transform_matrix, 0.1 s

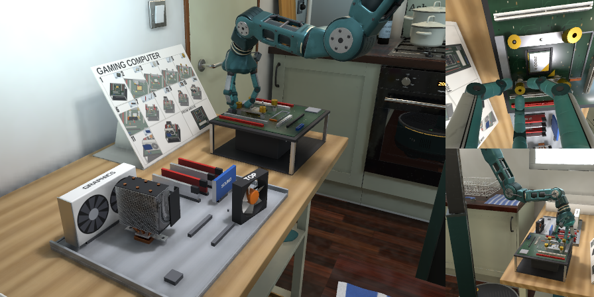R 436 -347 142, 0 0 -100, -37 93 0, 31, tips 0 -24 152, 20 12 153, -20 12 152. Base. Camera 487 759 488, 0 -91 -41, -100 0 0
matrix: -0.929 -0.370 0.001 0.436 -0.370 0.929 0.003 -0.347 -0.002 0.002 -1.000 0.142; gripper: 0.031; thumb: 0.000 -0.024 0.152; index: 0.020 0.012 0.153; middle: -0.020 0.012 0.152
base: 0.000 0.000 0.000

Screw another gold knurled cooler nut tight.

matrix: -0.929 -0.370 0.002 0.436 -0.370 0.929 0.002 -0.347 -0.002 0.001 -1.000 0.142; gripper: 0.025; thumb: 0.000 -0.020 0.152; index: 0.015 0.009 0.153; middle: -0.017 0.010 0.152
